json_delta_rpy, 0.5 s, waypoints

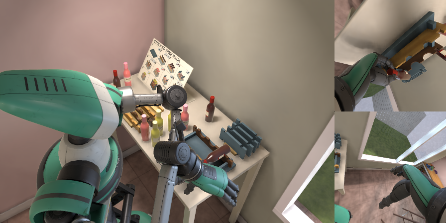R 397 -153 437, 0 0 -100, 100 0 0, 96, tips 15 -12 123, 21 106 124, 4 106 125, -13 107 122, -28 104 102. L 432 174 86, 81 58 6, -1 -9 100, 14, tips 20 -35 124, 24 -65 125, 4 -63 123, -10 -40 66, -22 -39 59. Base. Camera 288 -511 1093, -1 71 -70, 100 3 1

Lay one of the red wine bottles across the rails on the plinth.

{"right": {"position": {"x": -0.3, "y": 0.0, "z": 0.1}, "thumb": {"thumb_x": 0.0, "thumb_y": 0.1, "thumb_z": 0.0}}, "left": {"position": {"x": -0.9, "y": 0.4, "z": -11.0}, "rotation": {"roll": 0.1, "pitch": 0.0, "yaw": -0.2}, "grip": 0.00, "thumb": {"thumb_x": 0.6, "thumb_y": -29.0, "thumb_z": -13.1}, "index": {"index_x": -2.5, "index_y": 15.1, "index_z": -5.0}, "middle": {"middle_x": 0.5, "middle_y": 12.6, "middle_z": -6.1}, "ring": {"ring_x": 0.0, "ring_y": 0.0, "ring_z": 0.1}, "little": {"little_x": 0.2, "little_y": 0.0, "little_z": 0.1}}, "base": {"forward": -0.1, "left": -0.1, "turn_left": 0.0}}
